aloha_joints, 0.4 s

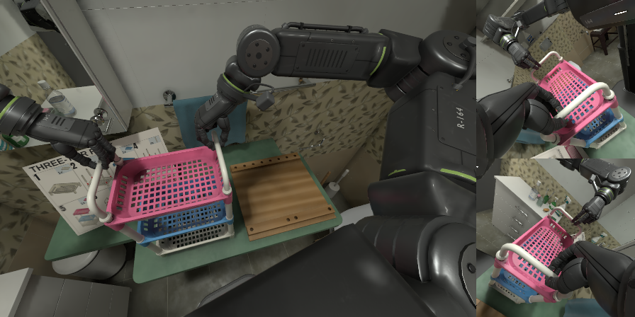R joints 113 55 -97 122 116 -60 -14, 403 -104 421, -3 -5 -100, 20 98 -6, 8, tips 13 27 105, 20 47 106, 6 48 105, -9 36 47, -18 35 43. L joints 103 52 -90 103 129 -75 -52, 448 138 421, -1 1 -100, 19 98 1, 8, tips 13 -28 105, 20 -49 105, 5 -49 105, -9 -36 47, -18 -35 43. Torso joints 844. Base. Head -25 50. Camera 124 -32 710, 58 -27 -77, -42 -91 0
[1.806, 0.914, -1.579, 1.795, 2.250, -1.306, -0.900, 0.10, 0.013, -0.028, 0.105, 0.020, -0.049, 0.105, 0.005, -0.049, 0.105, -0.009, -0.036, 0.047, -0.018, -0.035, 0.043, 1.970, 0.966, -1.696, 2.124, 2.026, -1.055, -0.245, 0.10, 0.013, 0.027, 0.105, 0.020, 0.047, 0.106, 0.006, 0.048, 0.105, -0.009, 0.036, 0.047, -0.018, 0.035, 0.043, 0.844, 0.000, 0.000, 0.000, -0.429, 0.879]

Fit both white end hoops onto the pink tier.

[1.778, 0.920, -1.585, 1.808, 2.229, -1.283, -0.909, 0.00, 0.015, -0.041, 0.101, 0.019, -0.043, 0.103, 0.005, -0.043, 0.103, -0.009, -0.036, 0.047, -0.018, -0.034, 0.044, 1.943, 0.973, -1.710, 2.139, 1.992, -1.030, -0.244, 0.00, 0.015, 0.040, 0.101, 0.018, 0.038, 0.103, 0.005, 0.045, 0.104, -0.009, 0.035, 0.047, -0.018, 0.034, 0.043, 0.844, 0.000, 0.000, 0.000, -0.428, 0.879]
